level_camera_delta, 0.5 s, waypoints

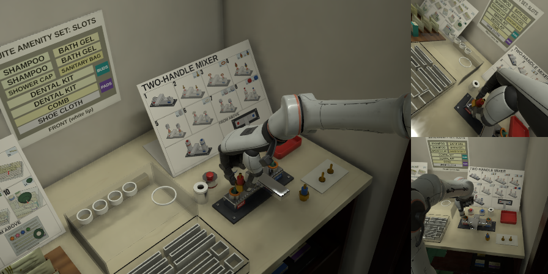R 44 838 817, -1 100 -1, -82 0 57, 9, tips 21 45 176, 22 87 178, 9 64 89, -15 61 79, -31 59 72. Base. Camera 964, -4 64 77, 100 6 0

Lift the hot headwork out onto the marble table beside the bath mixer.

R530536433501527499491t503520494i503481494m500500500r500500499l501499501
